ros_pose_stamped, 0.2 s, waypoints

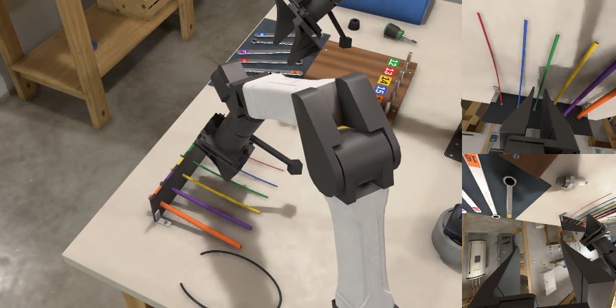R 481 -182 129, 49 63 -60, -81 59 -3, 75. L 431 113 29, 44 6 -90, -14 99 0, 18. Camera 56 643 780, 39 -56 -73, -83 -56 -2
right_pose: {position: {x: 0.4813, y: -0.1822, z: 0.1295}, orientation: {x: -0.410, y: 0.795, z: 0.189, w: 0.404}}
right_gripper: {position: 0.0750}
left_pose: {position: {x: 0.4309, y: 0.1129, z: 0.0290}, orientation: {x: -0.066, y: 0.971, z: 0.015, w: 0.227}}
left_gripper: {position: 0.0179}

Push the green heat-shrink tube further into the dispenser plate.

right_pose: {position: {x: 0.4812, y: -0.1821, z: 0.1295}, orientation: {x: -0.410, y: 0.795, z: 0.189, w: 0.404}}
left_pose: {position: {x: 0.4336, y: 0.1140, z: 0.0244}, orientation: {x: -0.067, y: 0.971, z: 0.015, w: 0.228}}
